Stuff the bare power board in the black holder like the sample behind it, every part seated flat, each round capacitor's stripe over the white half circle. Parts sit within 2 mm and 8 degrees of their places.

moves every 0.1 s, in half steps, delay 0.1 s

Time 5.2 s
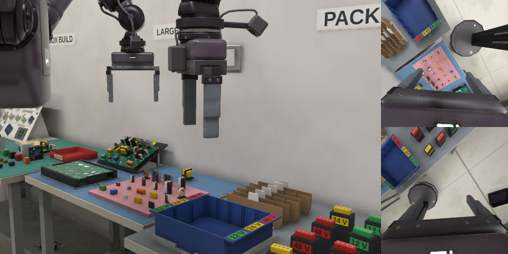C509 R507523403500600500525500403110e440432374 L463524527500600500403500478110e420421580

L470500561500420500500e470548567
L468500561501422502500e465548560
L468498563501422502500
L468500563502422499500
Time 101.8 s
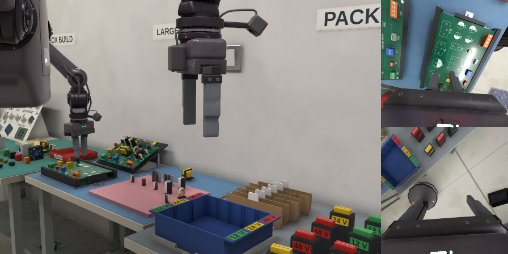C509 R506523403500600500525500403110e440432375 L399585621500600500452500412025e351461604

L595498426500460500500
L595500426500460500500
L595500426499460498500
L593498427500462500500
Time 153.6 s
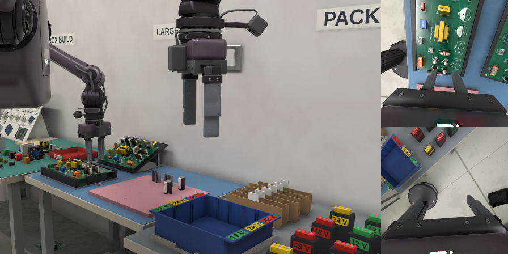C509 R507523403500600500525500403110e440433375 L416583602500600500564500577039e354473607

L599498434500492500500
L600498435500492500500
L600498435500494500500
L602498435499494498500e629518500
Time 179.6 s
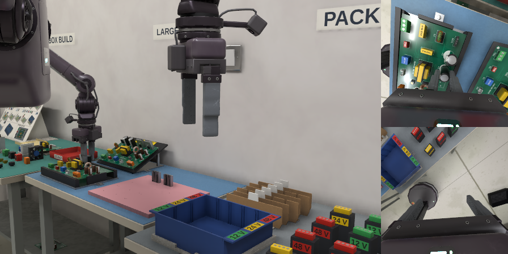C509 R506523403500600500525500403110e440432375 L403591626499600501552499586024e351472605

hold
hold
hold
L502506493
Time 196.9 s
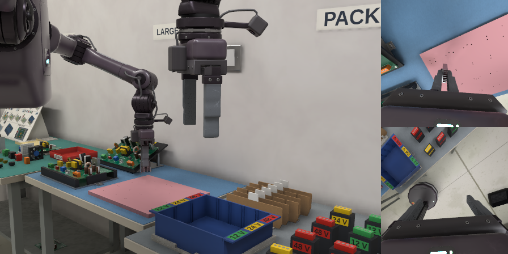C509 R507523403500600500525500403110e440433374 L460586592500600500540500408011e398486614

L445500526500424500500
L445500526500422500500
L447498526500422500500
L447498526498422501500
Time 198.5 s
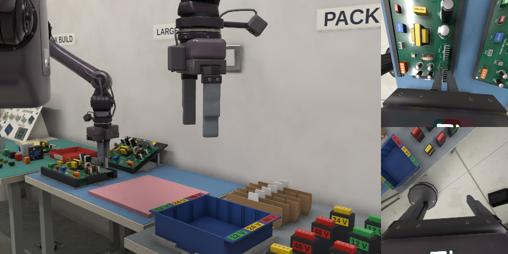C509 R506523403500600500525500403110e440433374 L421587612500600500568500573011e362474610

L498502499
hold
hold
hold
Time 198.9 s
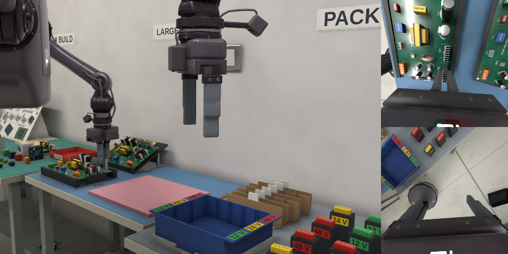C509 R506523403500600500525500403110e440433374 L421588612500600500568500573011e362474610

hold
hold
L499496498
hold
L499498498
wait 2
L499504498
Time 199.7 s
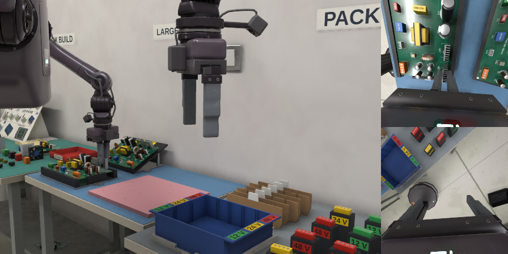C509 R506523403500600500525500403110e440433374 L421588611500600500568500573011e362474610

L501508498
L498504499
L494500502
L496502501
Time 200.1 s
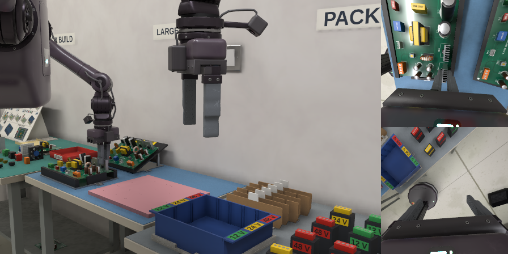C509 R506523403500600500525500403110e440433374 L422589611500600500568500573011e363474610

L498506499
L498506499
hold
hold
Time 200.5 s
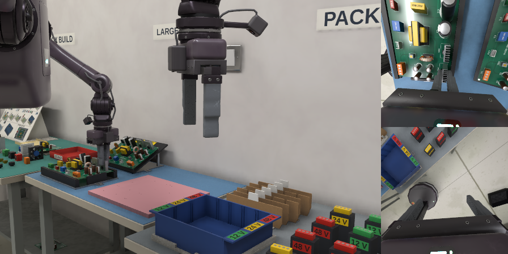C509 R506523403500600500525500403110e440433374 L421590611500600500568500573011e363474611

L499500498500500500510
L499500498500500500508
hold
hold
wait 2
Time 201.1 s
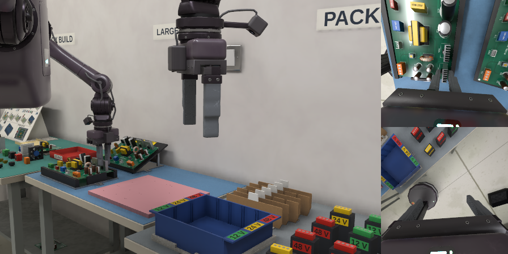C509 R506523403500600500525500403110e440433374 L422590611500600500568500573019e363475611

L498490501
L498474501
L498448499
L496422499
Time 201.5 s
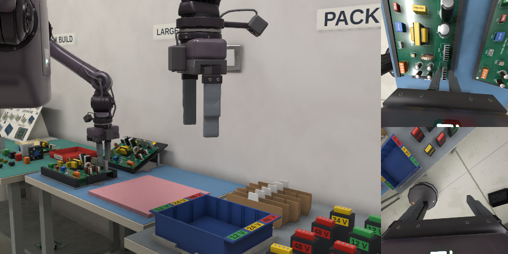C509 R507523403500600500525500403110e440433374 L422586611500600500568500573019e362474610

L485406500500500500540
L467400501500500500540
L443402504500498500540
L417408508498498501540e421440438
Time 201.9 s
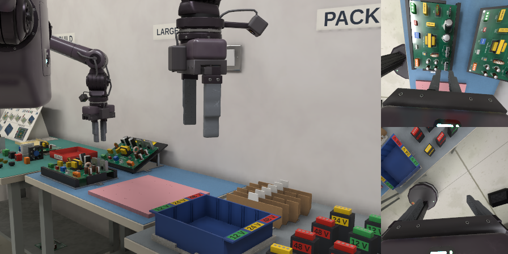C509 R507523403500600500525500403110e440433374 L417566612500600500568500573019e351469605

L411426509498500501540e439420432
L423454508500502500540e455432438
L447480505500500500530
L474494503
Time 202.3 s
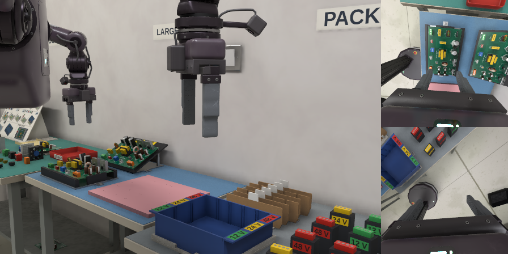C509 R506523403500600500525500403110e440433374 L399552613500600500568500574063e337455590

L490502503
L494506502
L496504499
hold
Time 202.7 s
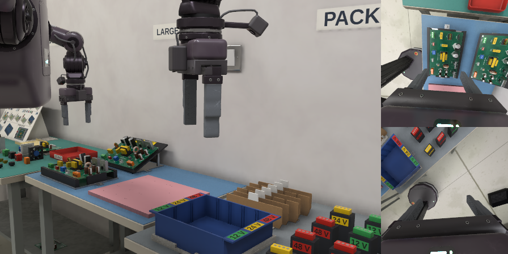C509 R507523403500600500525500403110e440433375 L397553614500600500567500574080e335453588

hold
hold
L500500500
L497504505500500500460
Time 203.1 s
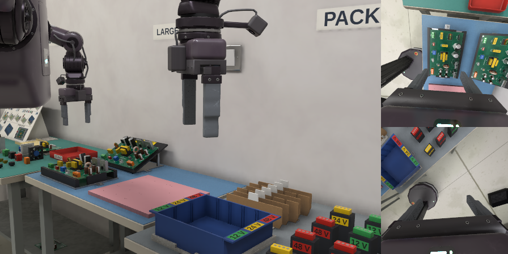C509 R506523403500600500525500403110e440433374 L397553614500600500567500574080e335453588

L493508512498498499460
L489516526494496495460
L483528542491492490500
L482540553488490487463
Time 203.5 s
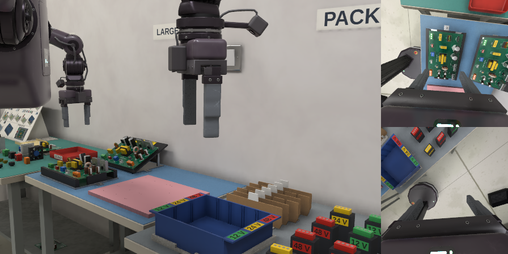C509 R507523403500600500525500403110e440433374 L396556618503600497566501575069e336454588

L482548559485488486500
L485554556485486484500
L491556546485484484500
L495554533483484484500
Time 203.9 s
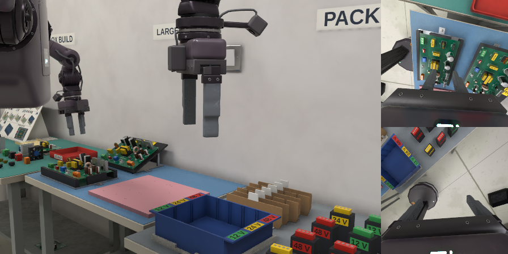C509 R506523403500600500525500403110e440433374 L393567631515598486558503581039e339458593

L500554521483484484500e518540526
L505550511488488487500
L509544502493492492500
L507532496496496495500
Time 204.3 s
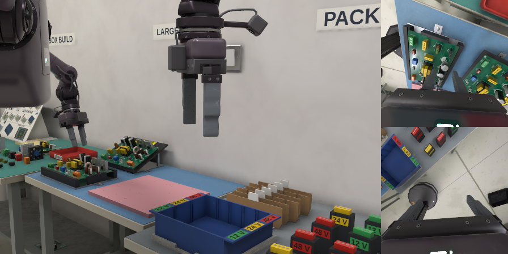C509 R506523403500600500525500403110e440432374 L393579635527593477550507586039e343466599

L505520494
L501510496
hold
hold
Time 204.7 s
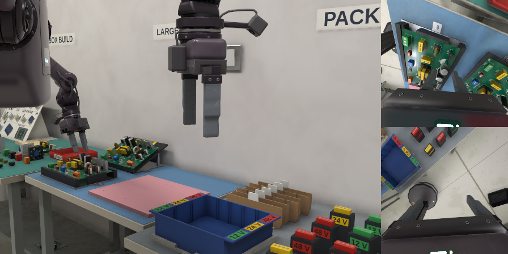C509 R506523403500600500525500403110e440432374 L394583634529593476549507587039e345468601

L499498498
hold
L503508495
L508528491
L509534489
L508526491
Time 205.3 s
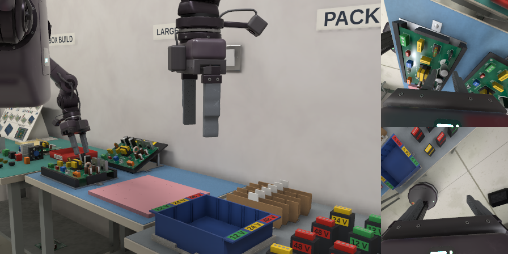C509 R506523403500600500525500403110e440432374 L395586634529593476549507587039e346469602

L505516494
hold
hold
L498498499500500500479
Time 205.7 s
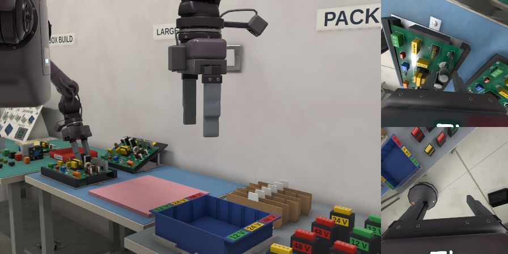C509 R506523403500600500525500403110e440432374 L397591633529593476549507587039e348471603

hold
hold
hold
hold
hold
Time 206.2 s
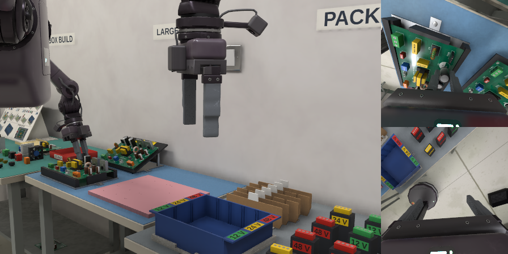C509 R506523403500600500525500403110e440432374 L397591633529593476549507587024e348471603

L499496498
L498492499500500500493
L498488499501500502504
L496490499506500507500
L495494497512502511500
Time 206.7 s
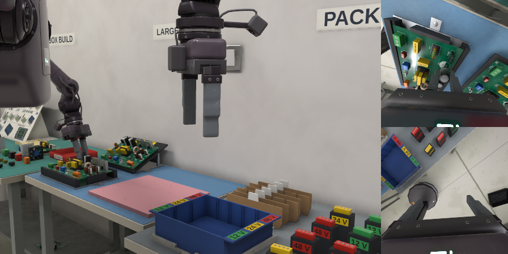C509 R506523403500600500525500403110e440432374 L397589633528593476549507587024e348470603

L496496499516504518500
L494498500522504525500
L494500500522504525500
L494500500521504523500
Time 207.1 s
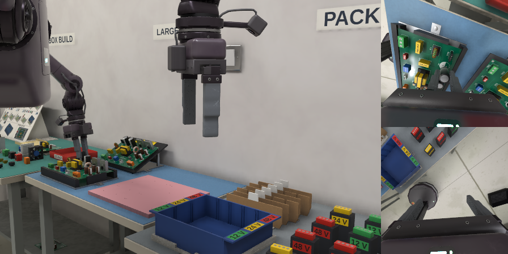C509 R506523403500600500525500403110e440432374 L396589633517597485550504586024e348468602

L496500499516502518500
L496500499510502512500
L498500499506502505500
hold
